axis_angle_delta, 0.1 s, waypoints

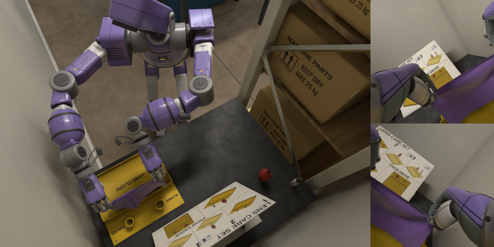R 762 -220 145, 35 18 -92, 82 42 39, 0, tips 16 43 122, 20 56 124, 4 56 124, -12 53 122. L 669 -37 145, 35 17 -92, -82 -41 -39, 0, tips 17 -42 122, 21 -57 125, 4 -57 125, -12 -53 122. Base. Camera 924 71 1110, -45 2 -90, 6 100 -1

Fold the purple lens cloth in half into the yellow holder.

right position: -1.1 -0.9 -2.0; rotation: -0.73 0.64 -0.23 0.2; thumb: 0.0 0.5 -0.2; index: 0.0 -0.5 -0.2; middle: 0.0 -0.1 -0.1; ring: 0.0 0.2 0.0
left position: -1.1 -0.9 -2.0; rotation: -0.09 0.94 0.33 0.6; thumb: 0.0 -0.6 -0.2; index: 0.0 0.7 -0.3; middle: 0.1 0.2 -0.2; ring: 0.0 -0.1 0.0
base: 0.0 0.0 0.0
